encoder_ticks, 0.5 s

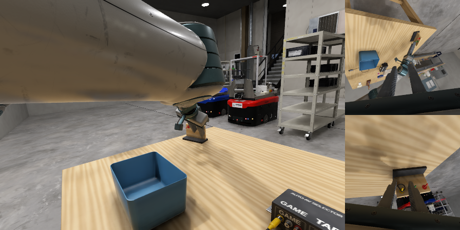R joints 85 -6 -106 44 -112 36 -112, 897 146 57, 64 31 -70, -12 94 31, 33. L joints 38 67 -3 101 -69 82 -51, 590 415 316, 45 -71 -54, 89 37 27, 31. Torso joints 655. Base. Camera 303 -338 306, 66 72 -21, 73 -68 -7
3012,1980,838,2547,773,2455,772,33,2478,2806,2015,3200,1258,2976,1469,31,655,0,0,2048

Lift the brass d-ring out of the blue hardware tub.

3064,2053,827,2748,689,2513,941,33,2478,2807,2015,3201,1258,2976,1469,31,655,0,0,2048
